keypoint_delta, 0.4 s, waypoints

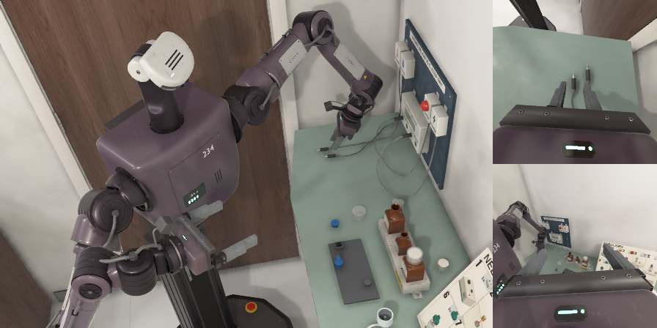R -147 849 708, 81 16 57, 58 -3 -81, 110. L 112 1338 1432, -44 90 3, 7 0 100, 33. Base. Camera 1407, -10 70 71, 99 14 0

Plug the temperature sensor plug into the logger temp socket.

R500500500500500500499500500 L496515506490497486502497486 B500500500
